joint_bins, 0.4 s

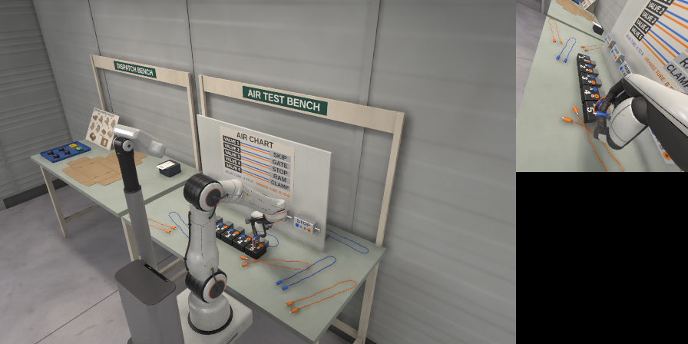R joints 5 -2 131 -111 -54 97, 477 113 1009, -3 8 -100, 55 83 5, 0, tips 23 51 155, 27 78 156, 9 64 89, -14 61 79, -31 59 72. Torso joints 547. Base. Camera -537 -763 2063, 67 57 -46, 64 -77 -2

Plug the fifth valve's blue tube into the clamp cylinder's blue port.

120 109 145 140 180 137 0 129 129 128 128 128 128 128 128 128 128 128 128 128 128 128 128 128 128 128
